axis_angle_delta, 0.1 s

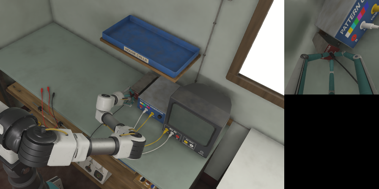R 732 -84 48, 84 -1 -55, -55 0 -84, 22, tips 0 -17 199, 15 9 199, -15 9 199. Base. Camera -183 -690 1283, 58 34 -74, 57 -81 8

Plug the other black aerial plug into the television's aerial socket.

position: -0.2 0.0 0.6; gripper: 2.2; thumb: 0.0 0.0 0.0; index: 0.0 0.0 0.0; middle: 0.0 0.0 0.0
base: 0.0 0.0 0.0
